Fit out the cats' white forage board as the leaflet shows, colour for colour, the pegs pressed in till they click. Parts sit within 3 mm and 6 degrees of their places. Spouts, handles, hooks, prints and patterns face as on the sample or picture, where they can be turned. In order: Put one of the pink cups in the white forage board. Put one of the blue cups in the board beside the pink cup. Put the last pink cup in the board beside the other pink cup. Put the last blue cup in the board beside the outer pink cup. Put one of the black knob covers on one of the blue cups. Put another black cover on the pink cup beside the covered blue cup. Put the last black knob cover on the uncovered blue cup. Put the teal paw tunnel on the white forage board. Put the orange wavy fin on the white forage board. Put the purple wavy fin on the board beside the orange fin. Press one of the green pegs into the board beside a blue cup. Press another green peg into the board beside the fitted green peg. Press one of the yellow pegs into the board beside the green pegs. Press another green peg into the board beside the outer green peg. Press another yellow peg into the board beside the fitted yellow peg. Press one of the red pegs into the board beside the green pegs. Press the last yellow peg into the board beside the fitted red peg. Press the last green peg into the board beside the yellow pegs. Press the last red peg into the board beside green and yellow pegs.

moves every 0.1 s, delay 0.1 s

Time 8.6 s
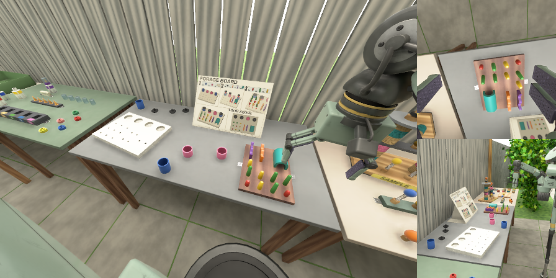C542 R561566307500600500409500542120e586541228 E525542

hold
R496504505
R491509514500500500460
R485516524500500500460
R479522531500500500460
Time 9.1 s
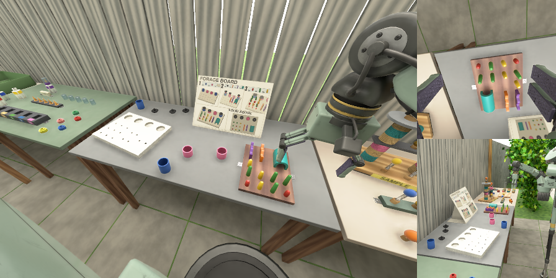C542 R558569311500600500409500542114e587540230 E525542

R477524534500501500460e502493534
R476524536501501500467e500493536
R475525537e499495539
R476525537e503508545
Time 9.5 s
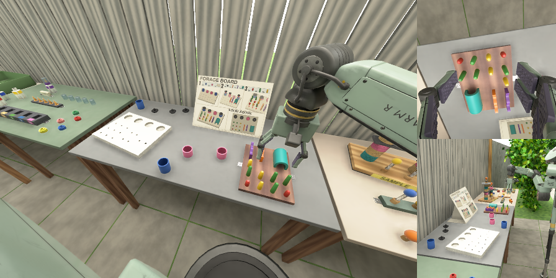C542 R547580326500600499410501543080e588538245 E525542

R476525538e504516550
R476525537e500514547
R475525536e494507544
R475525536
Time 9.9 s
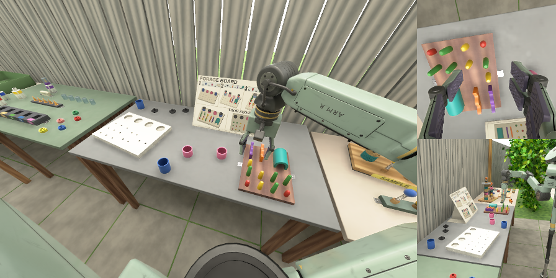C542 R537591342500600499410500543069e588542266 E525542

R476525537501501500500
R476525537
R476525537
R476525537
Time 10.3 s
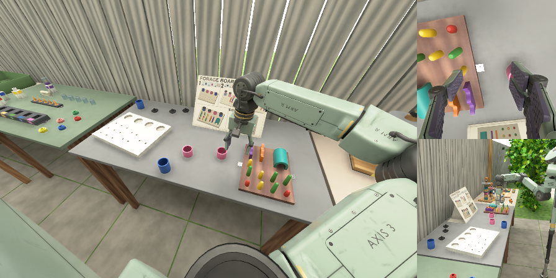C542 R526602358500600499410501543069e582544285 E525542

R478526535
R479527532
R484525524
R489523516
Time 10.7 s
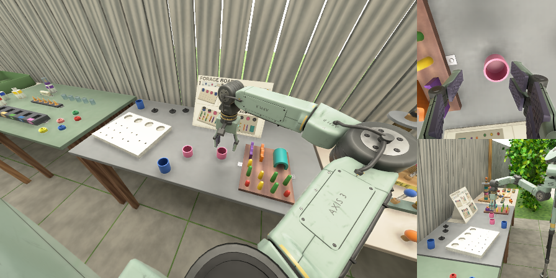C542 R516613372500600500410501543069e575550302 E525542

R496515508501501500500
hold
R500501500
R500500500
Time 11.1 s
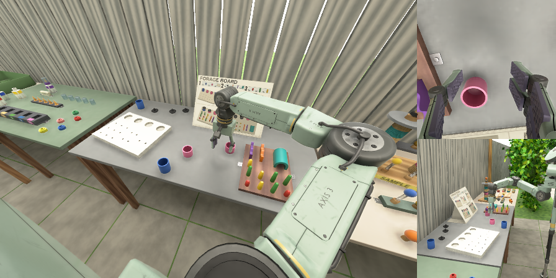C542 R514619375501600500410500544069e572553306 E525542

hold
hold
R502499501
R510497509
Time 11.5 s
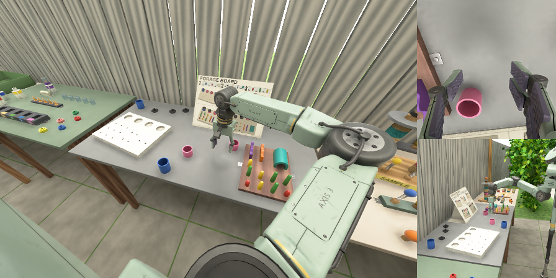C542 R514619375500600500410500544069e572553306 E525542

R520496517
R530495525
R534495529500500501500
R528502523
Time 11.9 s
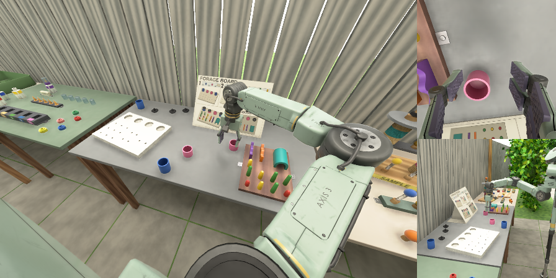C542 R524617384500600500410500544069e572554307 E525542

R519509516
R508507508
R502502502
hold
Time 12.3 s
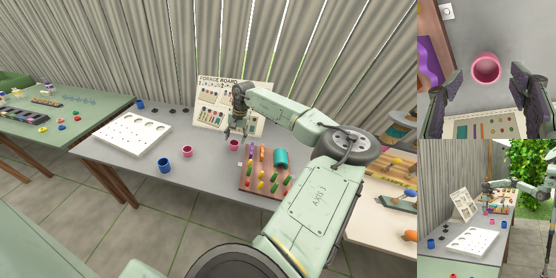C542 R531619390499600500410499544069e571557309 E525542

hold
R500511500
R500521500
R500521500
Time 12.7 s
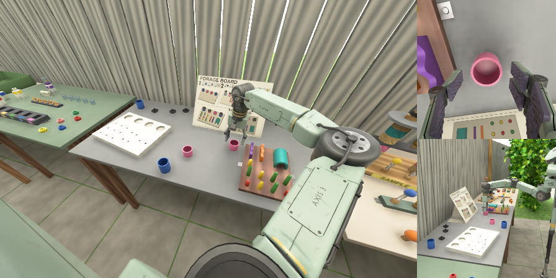C542 R531622390500600500410500544069e572558309 E525542

R500514500500500500460
R500507500500500499460
R499503500500500499460
R499501500500500500460
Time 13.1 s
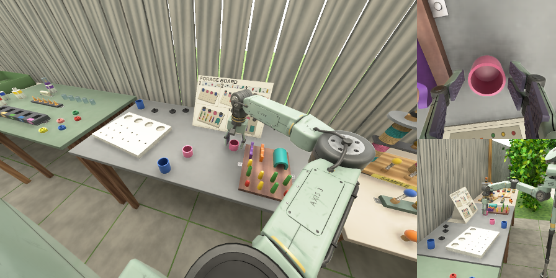C542 R531627390500600500410500544062e572561309 E525542

R500500500500500500460
R501500500500500500460
R500500500500500500490
R500500500500500500490
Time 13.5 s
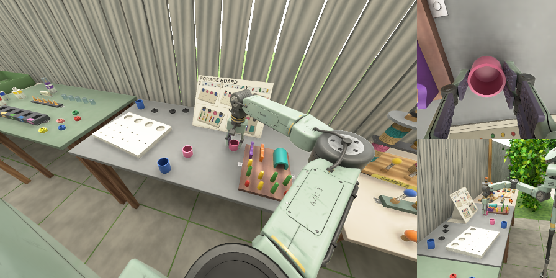C542 R531628390500600500410500544048e572561309 E525542

R500500500500500500490
hold
hold
R500489500
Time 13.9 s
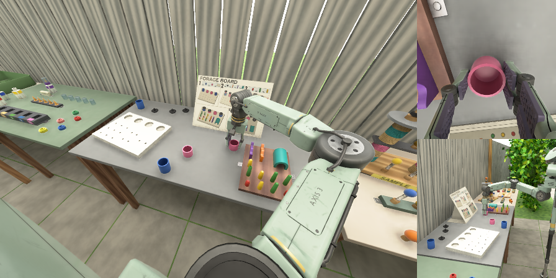C542 R531628390500600500410500544048e572561309 E525542

R501478498
R505469491500501500500
R509466482500503500500
R513466475500504500500
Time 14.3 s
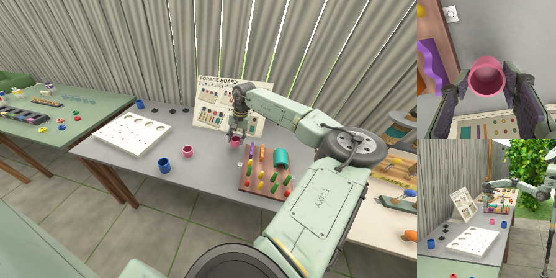C542 R532617387500600500411500545048e573557307 E525542

R515469471499503501500
R515472471499503501500e512481472
R514475473499503500500
R511480478499503500500
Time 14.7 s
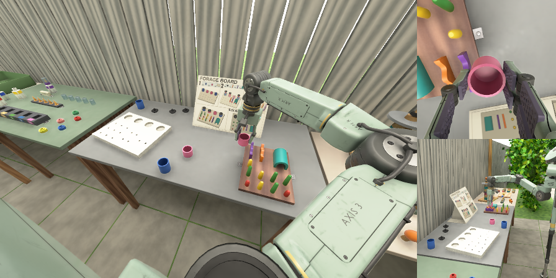C542 R539604375500600500413500550048e579549295 E525542

R507487484
R504493492
hold
hold
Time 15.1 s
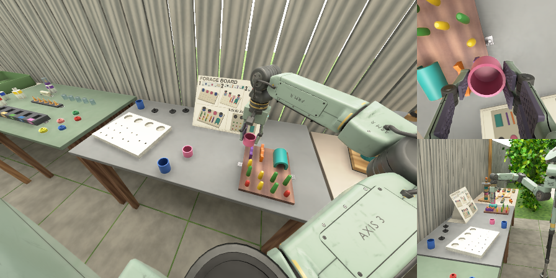C542 R542599369500600500414500552048e581545288 E525542

hold
hold
B500502500
B501505501
B502508501
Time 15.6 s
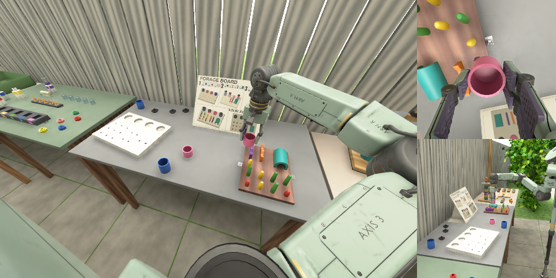C542 R542599369500600500414500552048e581545288 E525542

B502511502
B503514502
B504517503
B504521504
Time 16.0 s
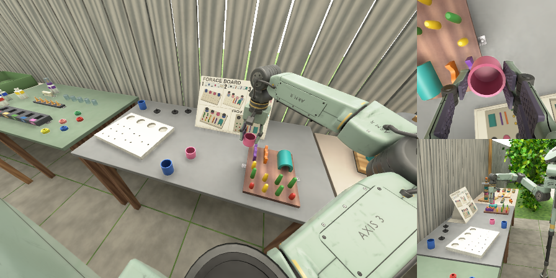C542 R542599369500600500414500552048e581545288 E525542

B504524504
B505526504
B506528504
B506531505
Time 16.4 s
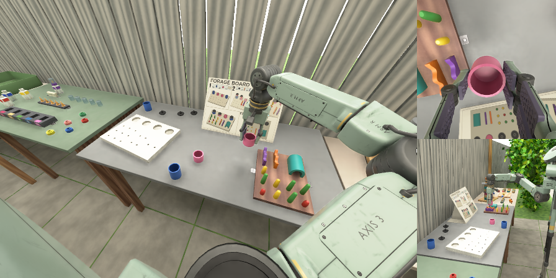C542 R542599369500600500414500552048e581545288 E525542

B507534506
B507535506
B507537506
B508539506
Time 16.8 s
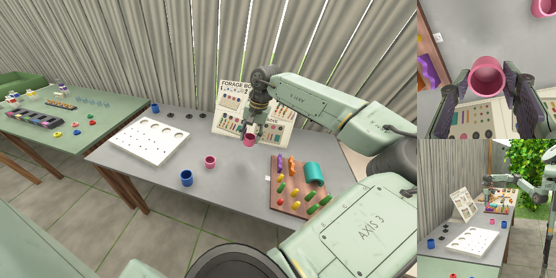C542 R542599369500600500414500552048e581545288 E525542

B508540507
B508542507
B508543507
B509544507
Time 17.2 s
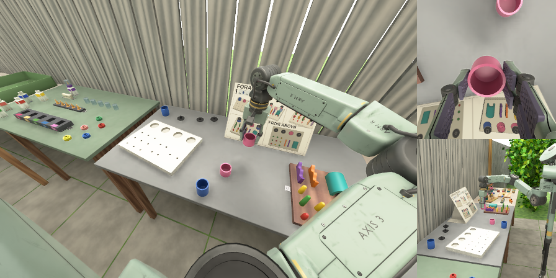C542 R542599369500600500414500552048e581545288 E525542

B509544507
B509545507
B509544507
B508544507
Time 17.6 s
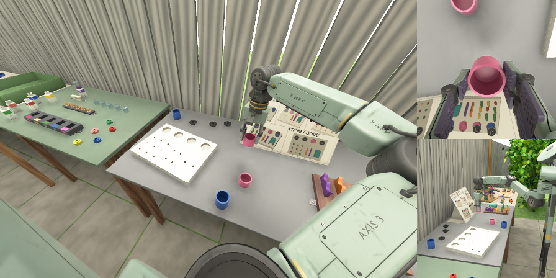C542 R542599369500600500414500552048e581545288 E525542

B508544507
B508543507
B509542507
B508540507
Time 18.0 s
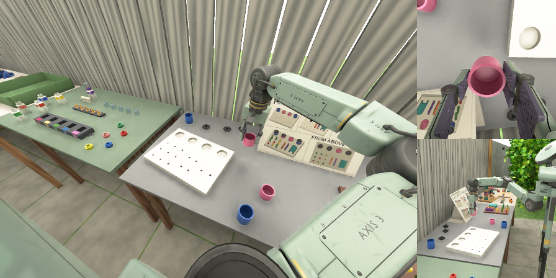C542 R542599369500600500414500552048e581545288 E525542

B508539507
B508539507
B507537506
B506534505
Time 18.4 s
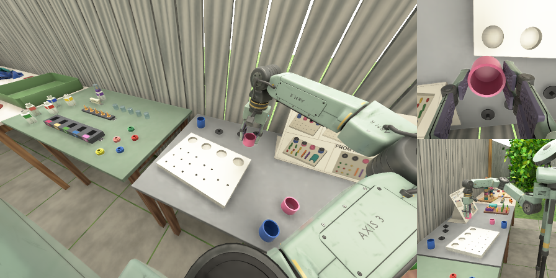C542 R542599369500600500414500552048e581545288 E525542

B506533505
B506531505
B506528505
B505525504
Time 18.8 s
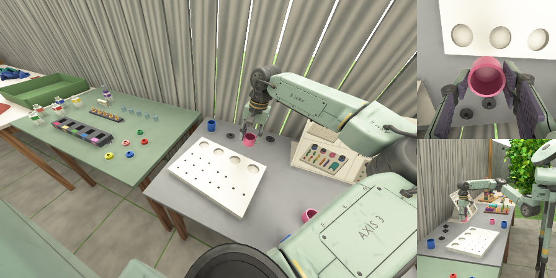C542 R542599369500600500414500552048e581545288 E525542

B505522504
B504519503
B503516503
B502513502
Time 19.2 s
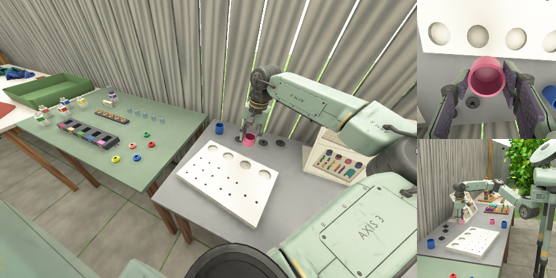C542 R542599369500600500414500552048e581545288 E525542

B502510502
B502507501
hold
hold
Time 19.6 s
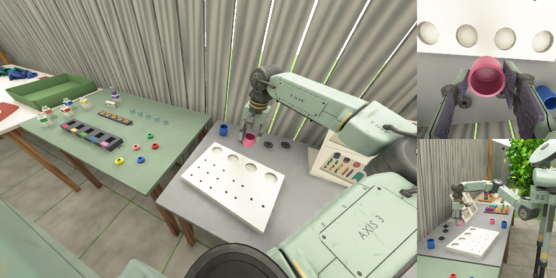C542 R542599369500600500414500552048e581545288 E525542

hold
E492500
E468500
E438501
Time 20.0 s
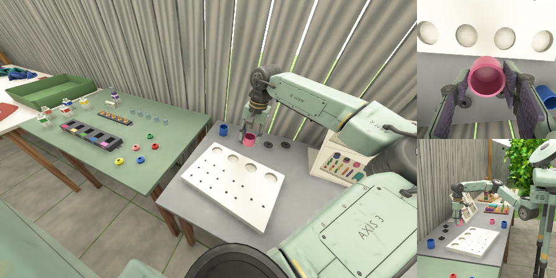C542 R541599369500600500414500551048e581545289 E525542

E416501
E414501
E434501
hold
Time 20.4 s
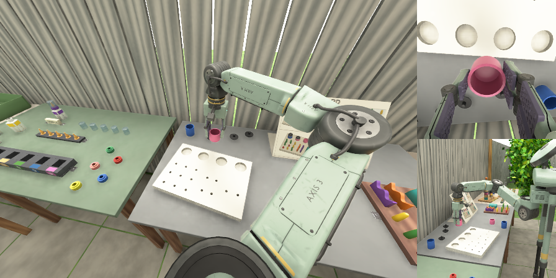C542 R498599376500600500403500523048e560545311 E508542

hold
hold
hold
hold
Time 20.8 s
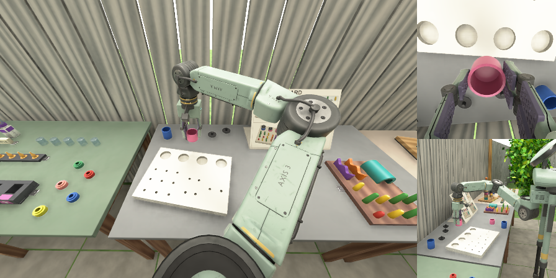C542 R479599374500600500401500510048e550545318 E500542

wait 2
R505506494500501500500
R510512487
R515518481500502500500
R518522477500503500500
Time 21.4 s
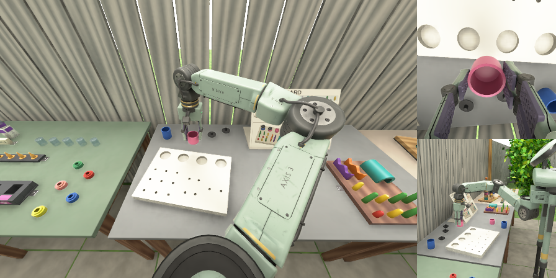C542 R481602372500600500401500511048e553545316 E500542

R518524478500503500500
R516524480500503500500
R511521487
R506518493499501500500
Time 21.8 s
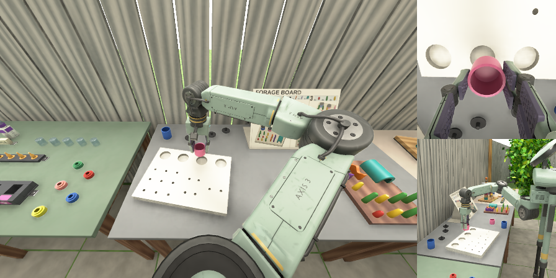C542 R489612362500600501401500515048e562549309 E500542

R502510498499501500500
hold
hold
hold
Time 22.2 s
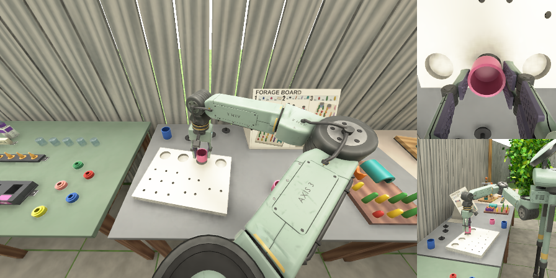C542 R491617361500600500401500517048e564551308 E500542

hold
R498506501
R498512501
R498515501
R499513501
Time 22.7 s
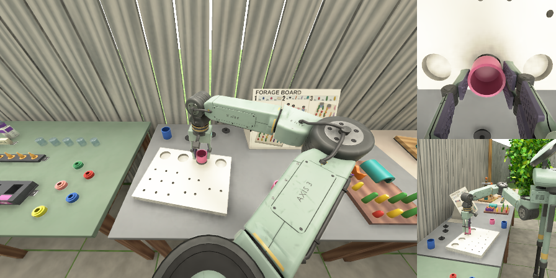C542 R490619361500600500401500517048e564552309 E500542

R500510500
R500506500501500500512
R500503500
hold
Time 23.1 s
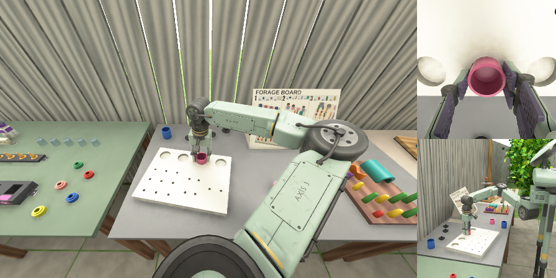C542 R490624361500600500401500517048e564554310 E500542

hold
hold
hold
R500488500
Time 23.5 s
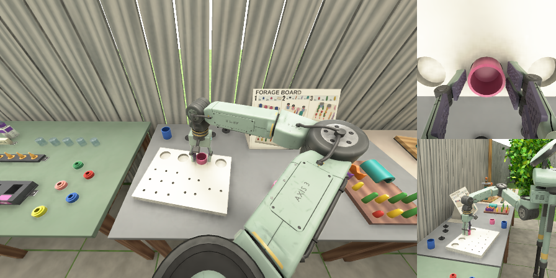C542 R490624361500600500401500517060e564554309 E500542

R500478500
R500483500e501500499
Re503515503
Re503522505
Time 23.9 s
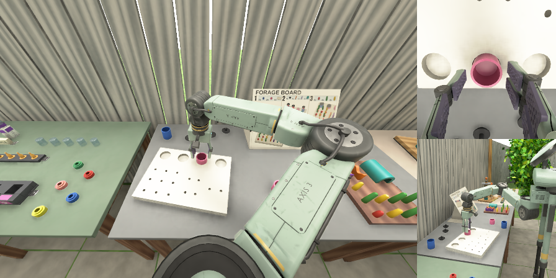C542 R490618361500600501401500517060e564553309 E500542

R504497496499500500510
R515488484
R526483473
R533488467e526492459
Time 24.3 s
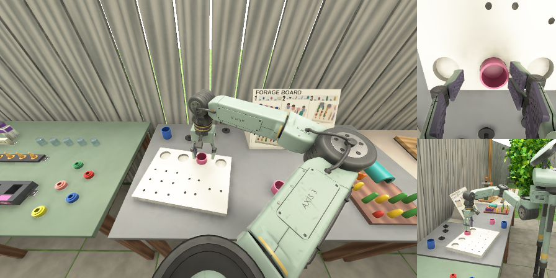C542 R494615357500600500401500517070e567558307 E500542

R535495464
R535498464
R536498464
R535499464
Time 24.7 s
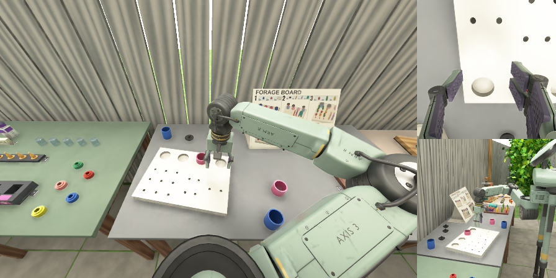C542 R510612341500600501401500517070e579556287 E500542

R535499464
R535499464
R535499464
R536499464
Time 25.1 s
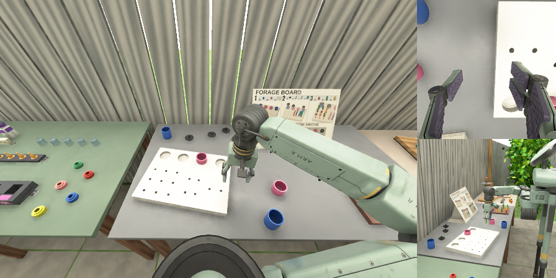C542 R525611325500600500401500517070e587560263 E500542

R536499464
R536499464e495506437
R534500465e488495438
R533502466e485499442
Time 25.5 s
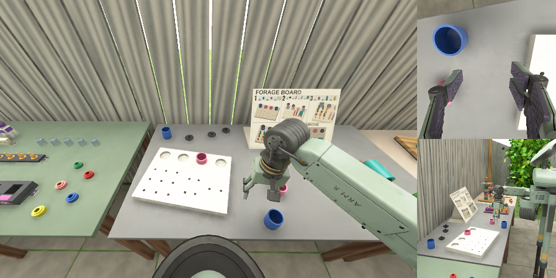C542 R541611310500600500401500517070e587565236 E500542

R527506471e487510454
R520511480e491517471
R512512489e497522486
R505507496e500513497
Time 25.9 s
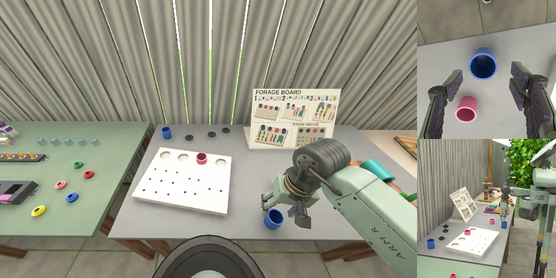C542 R552614299500600500401500517070e582568216 E500542

Re501502499
R500500500500500500500
hold
hold
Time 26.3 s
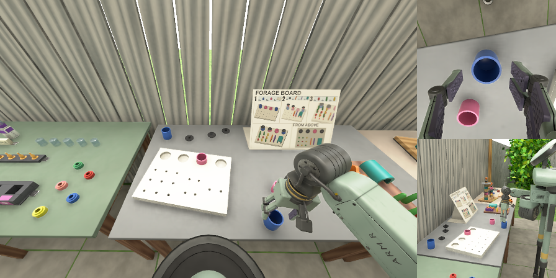C542 R553616298500600500401500517070e582573215 E500542

R500514500e501517502
R499526499
R499525499e499528501
R500516500500500499460e500521502
